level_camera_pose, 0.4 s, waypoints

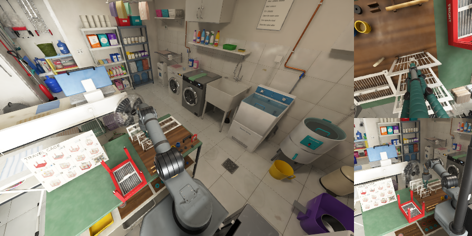R -253 833 681, 1 100 -1, -38 0 -93, 9. Base. Camera 984, 0 66 75, 100 0 0
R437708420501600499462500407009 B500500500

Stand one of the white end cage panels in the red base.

R435691419500600500474500403000
